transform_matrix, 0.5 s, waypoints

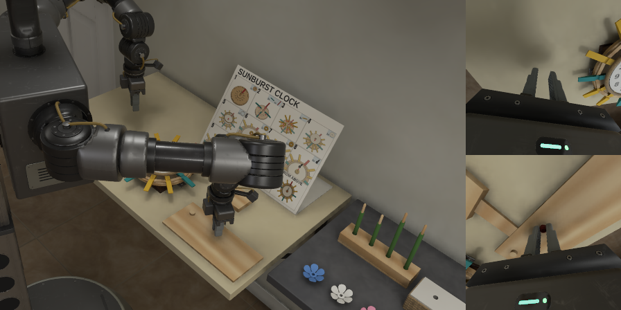R 447 -225 24, 0 0 -100, -17 -99 0, 13. L 391 321 98, 0 0 -100, -11 -99 0, 22. Base. Camera -76 -1122 1138, 40 66 -63, 89 -44 10
right matrix: 0.986 -0.166 0.002 0.447 -0.166 -0.986 0.001 -0.225 0.002 -0.001 -1.000 0.024; gripper: 0.013
left matrix: 0.994 -0.110 -0.003 0.391 -0.110 -0.994 -0.001 0.321 -0.003 0.001 -1.000 0.098; gripper: 0.022
base: 0.000 0.000 0.000

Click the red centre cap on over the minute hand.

right matrix: 0.986 -0.166 0.003 0.444 -0.166 -0.986 0.001 -0.211 0.003 -0.001 -1.000 0.066; gripper: 0.007
left matrix: 0.994 -0.110 -0.004 0.391 -0.110 -0.994 -0.002 0.321 -0.004 0.003 -1.000 0.098
